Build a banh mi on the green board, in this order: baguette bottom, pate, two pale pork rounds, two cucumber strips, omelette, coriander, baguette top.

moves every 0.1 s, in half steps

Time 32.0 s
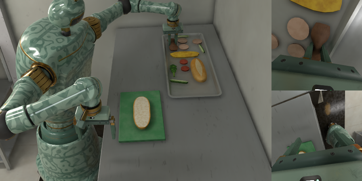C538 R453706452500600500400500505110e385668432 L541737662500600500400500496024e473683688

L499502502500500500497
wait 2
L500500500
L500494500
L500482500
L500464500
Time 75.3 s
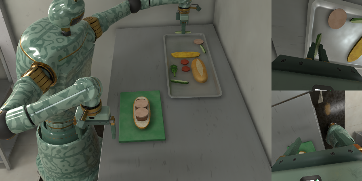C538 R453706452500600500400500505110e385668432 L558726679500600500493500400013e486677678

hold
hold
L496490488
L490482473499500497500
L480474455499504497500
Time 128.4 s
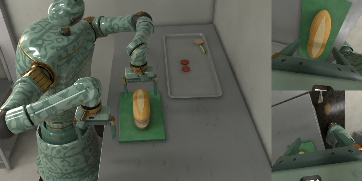C538 R453706452500600500400500505110e385668432 L492709515500600500400500497110e498660587

L517440573
L520452587
L521460594
L521468597
L521474597
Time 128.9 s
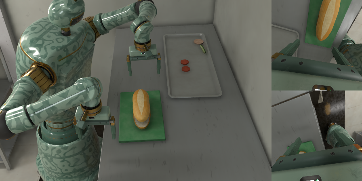C538 R453706452500600500400500505110e385668432 L498696536500600499400500497110e502652609

L520478591e509498587
L519482581
L515486565
L510490546
L506494525
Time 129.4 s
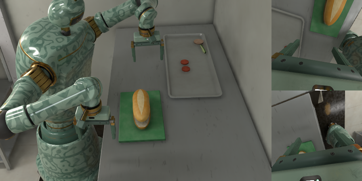C538 R453706452500600500400500505110e385668432 L502692555500600499400500497110e503651627

hold
L499500502
hold
hold
hold
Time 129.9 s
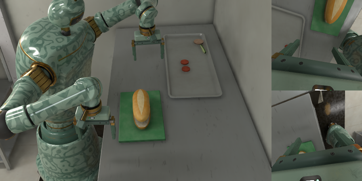C538 R453706452500600500400500505110e385668432 L502692556500600500400500497110e503651628

hold
hold
hold
hold
hold
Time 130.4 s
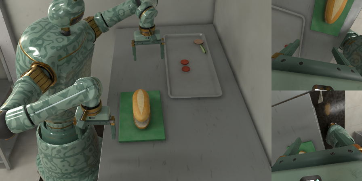C538 R453706452500600500400500505110e385668432 L502692556500600500400500497110e503651628

done
